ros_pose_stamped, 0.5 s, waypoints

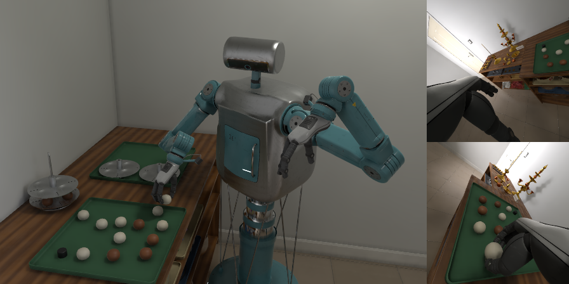R 435 -85 82, 0 0 -100, 99 14 0, 35, tips 15 22 124, 21 73 125, 4 72 125. L 358 440 401, 0 0 -100, -100 0 0, 96, tips 15 12 123, 21 -106 124, 4 -106 125. Base. Camera 1117 1003 841, -59 -71 -38, -77 63 2
right_pose: {position: {x: 0.4348, y: -0.0850, z: 0.0820}, orientation: {x: -0.656, y: -0.755, z: 0.000, w: 0.002}}
right_gripper: {position: 0.0355}
right_thumb: {thumb_x: 0.0154, thumb_y: 0.0223, thumb_z: 0.1241}
right_index: {index_x: 0.0209, index_y: 0.0733, index_z: 0.1252}
right_middle: {middle_x: 0.0041, middle_y: 0.0722, middle_z: 0.1251}
left_pose: {position: {x: 0.3583, y: 0.4404, z: 0.4014}, orientation: {x: 0.707, y: -0.707, z: 0.001, w: 0.000}}
left_gripper: {position: 0.0960}
left_thumb: {thumb_x: 0.0151, thumb_y: 0.0120, thumb_z: 0.1231}
left_index: {index_x: 0.0212, index_y: -0.1056, index_z: 0.1242}
left_middle: {middle_x: 0.0041, middle_y: -0.1062, middle_z: 0.1253}
base: {forward: 0.0000, left: 0.0000, turn_left: 0.000}

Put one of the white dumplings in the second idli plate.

right_pose: {position: {x: 0.4993, y: -0.1960, z: 0.1025}, orientation: {x: -0.710, y: -0.704, z: 0.004, w: 0.002}}
right_gripper: {position: 0.0193}
right_thumb: {thumb_x: 0.0154, thumb_y: 0.0277, thumb_z: 0.1234}
right_index: {index_x: 0.0209, index_y: 0.0691, index_z: 0.1244}
right_middle: {middle_x: 0.0041, middle_y: 0.0689, middle_z: 0.1243}
left_pose: {position: {x: 0.3582, y: 0.4401, z: 0.4017}, orientation: {x: 0.707, y: -0.707, z: 0.001, w: 0.000}}
base: {forward: 0.0003, left: -0.0004, turn_left: 0.000}
